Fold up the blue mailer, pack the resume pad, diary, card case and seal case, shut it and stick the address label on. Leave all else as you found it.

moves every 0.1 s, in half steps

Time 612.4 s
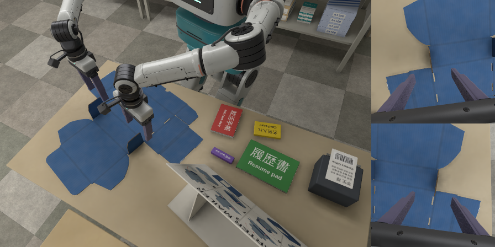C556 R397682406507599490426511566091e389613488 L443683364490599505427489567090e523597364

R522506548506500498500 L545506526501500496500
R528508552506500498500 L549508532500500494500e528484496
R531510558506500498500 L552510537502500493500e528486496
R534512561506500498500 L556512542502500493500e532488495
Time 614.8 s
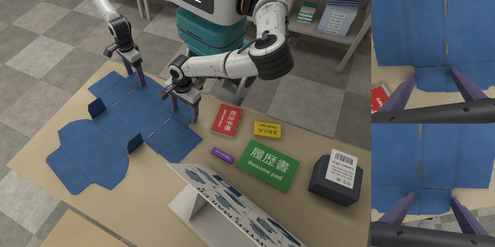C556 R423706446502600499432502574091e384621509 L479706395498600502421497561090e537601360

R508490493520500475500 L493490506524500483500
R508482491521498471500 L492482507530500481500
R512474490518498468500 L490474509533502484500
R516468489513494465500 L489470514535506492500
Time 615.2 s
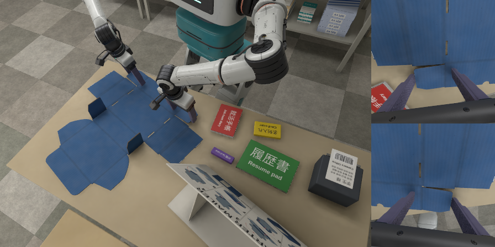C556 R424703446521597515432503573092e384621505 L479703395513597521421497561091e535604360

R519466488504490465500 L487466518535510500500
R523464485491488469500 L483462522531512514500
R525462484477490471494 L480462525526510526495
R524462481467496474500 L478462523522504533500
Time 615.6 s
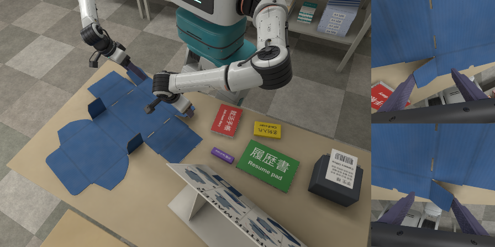C556 R427696444538591517429517568091e384622507 L477696398512591539426482565090e540608358

R516464485467502478481 L484464515518498534482e567508495
R520472482466508485500 L480470516513492536500e570504498
R522480477468514489486 L475480520508486535485
R527488471471522492500 L469488524505478530500
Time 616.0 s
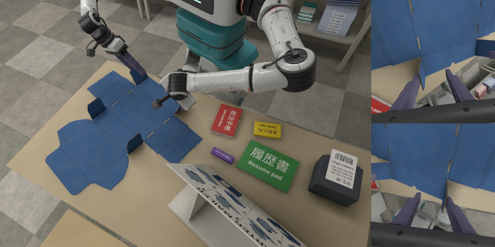C556 R431689440550586493434543562062e384624520 L473689402488586549432457560062e554610358

R530498468476526497492 L466498527503474524492
R533510470481518499500e503506516 L465510529499484519500
R533520470484506501500e501508496 L467522530498494515500
R531530472 L469532530
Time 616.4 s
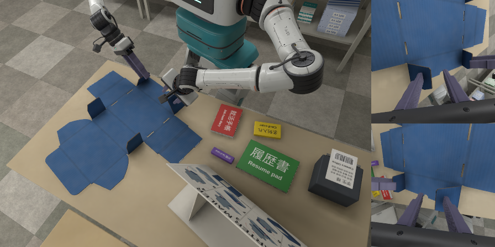C556 R438691433549582470444556561050e384626525 L465691408466582546434444550050e557612358

R528536475498500499500 L474536526
R520538482 L482536518501500502500
R512532490 L488532510
R507518496 L495520506
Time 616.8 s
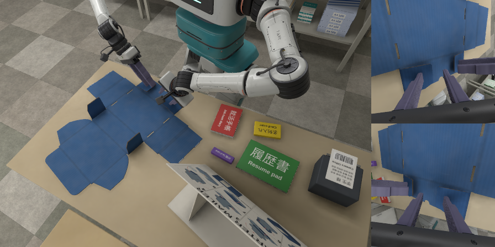C556 R443698429549581469444557561050e385630519 L461698413464581546435443550050e550615357

R501508498 L499508502
hold
R500500500 L500500500499500498500
R495482504507498508500 L505480496493502492500
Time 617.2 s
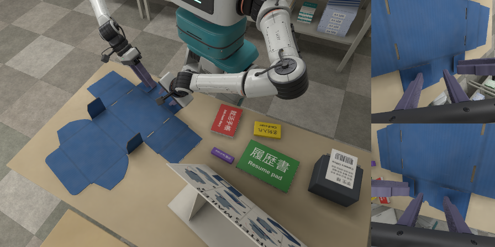C556 R443699429549582469444557561050e385630519 L460699413464581546435443550050e549615357

R487460512515496516500 L512460490485504484500e476446503
R477452521519496522500 L523452479481504478500e476436505
R471458529521496523506 L532458474481504476506e485444506
R470470527521496523500 L531470472479504477500e478448511
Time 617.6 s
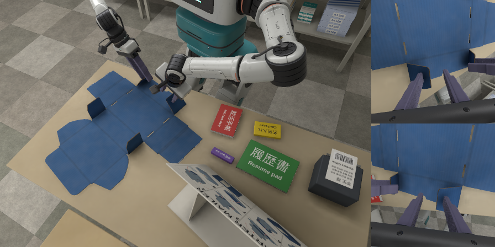C556 R439690433536591482435539565050e384621513 L465690409478591535429461558050e545604358

R472478525521496523520 L528478475479504477520e474456510
R477470521517498524500 L522468481477502480500
R480462516512498526520 L518460482477502484540
R473472514508498519500 L516472475483502490500
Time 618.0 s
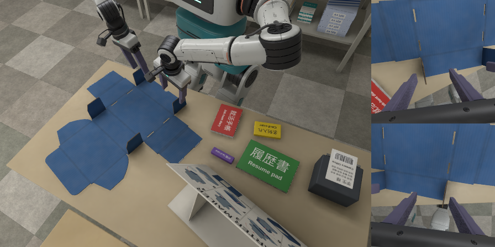C556 R433683438519598494429518568090e384613507 L470683404493598519426482565090e540593361

R460488512503498510500 L514490463489502497500
R442498507502498508500 L512498442493502498500
R430500504502500508500 L511498430493500498500
R426500503500500508500 L511500424493500498500e527500498
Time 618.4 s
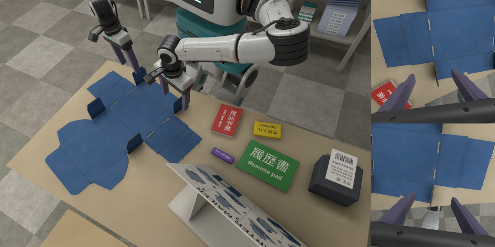C556 R421681439512599497427511568090e384611511 L473681392495599512426488566090e545593361

R422502504500500508500 L511502422491500498500e523500500
R424506503500500506500 L512508426493500498500e520506498
R428514504502500506500 L513516430494500500500
R431526506502500506500e500506513 L511526430494500500500
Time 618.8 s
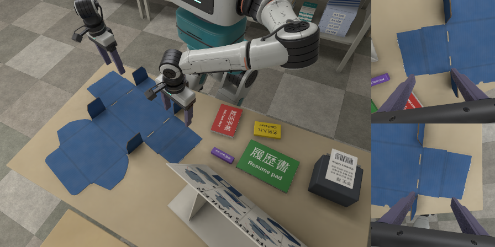C556 R405683440508600497427508567090e383612516 L476683376496600507426492567090e550594360

R428536504500500506500e500506513 L512536428494500500500
R426546505 L512546428496500499500
R432548503499500504500 L511546432496500499500
R457530502 L507530458496500499500
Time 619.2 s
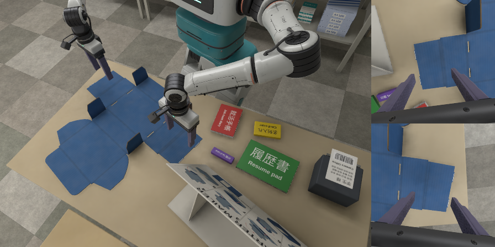C556 R391691441505600497426506567090e383615518 L478691362497600505426494567090e551599359

R486508502
L500500500
R500500500501500502500
hold
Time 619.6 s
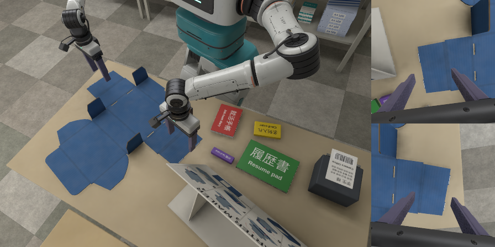C556 R387693442504600497426505567090e383615518 L478693358497600503426496567090e551600359

R500506500500498500500 L500506500
R500538500500490500500 L498538507498508501500
R499572502501482502500 L498572513498516499500
R500566500501486502500 L496566509499512498500
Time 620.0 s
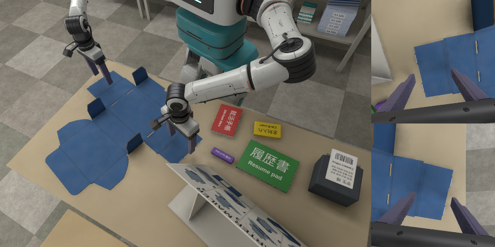C556 R387702442503600498422504562090e383619517 L478702360497600502430497572090e549603358

R503538497 L497538503
R507516496 L495516506
R508508493 L494508508
R512508490 L491508511
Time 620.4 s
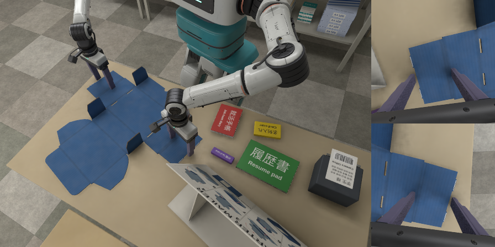C556 R388706441502600498420503560090e383621515 L477706360498600502431497573090e546606358

R514506490498500501500 L487506512499500502500
R510498493488500508500 L491500511491500511500
R508490493475500516500 L492490509481500522500e546502499
R508482493468502520500 L492482509477498530500
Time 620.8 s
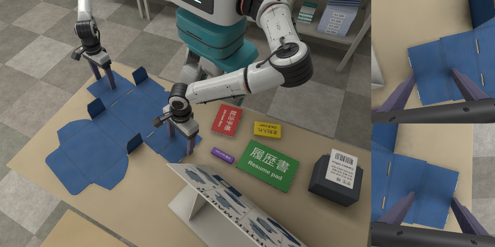C556 R388706440497600492420502560091e383620520 L477706361493600496431498573091e550606358

R510476491465502516500 L490476507478498533500
R513472488465504510500 L486472508487496533500
R514470483465508502500 L484470511496492535500
R515468481469510486500 L481466512508490533500
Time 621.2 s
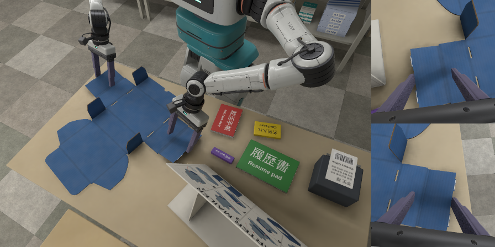C556 R389700439484593467423509563092e385620533 L475700362469593481429490570091e564607359

R516466483474510474500 L481466514521490529500
R514462485476506469500 L483460513529494527500
R515458487479502464500 L485456513533498526500
R517456487483498463500 L485456513533502522500
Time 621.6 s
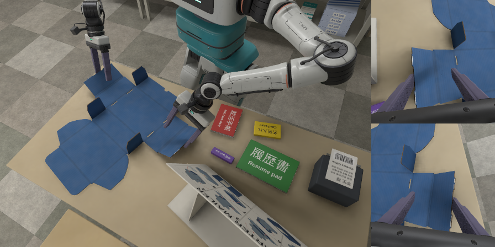C556 R391692437500588452431535564091e388619543 L473692363452588495429465562090e576609363

R522458483488494466493 L480458518534506515493
R525460480501486468500 L476460524532512503500
R529460479512480471481 L474458526529518492481
R531458476520480477500e478484425 L473458529524520483500
